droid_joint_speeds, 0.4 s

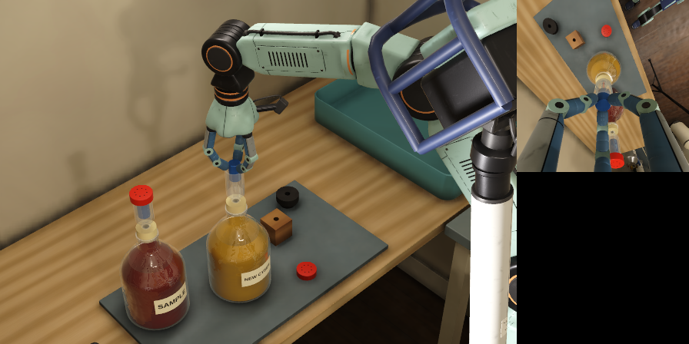R joints -22 22 72 -4 77 -98, 506 192 1121, 2 0 -100, -50 86 -1, 19, tips 0 -17 147, 15 9 145, -15 8 147. Torso joints 257. Camera -452 972 2145, 57 -50 -65, -67 -74 -2

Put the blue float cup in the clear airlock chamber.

[0.00, 0.00, 0.00, 0.00, 0.00, 0.00, 0.83, 0.000, -0.020, 0.005, 0.019, 0.010, 0.005, -0.021, 0.013, 0.006, 0.000]
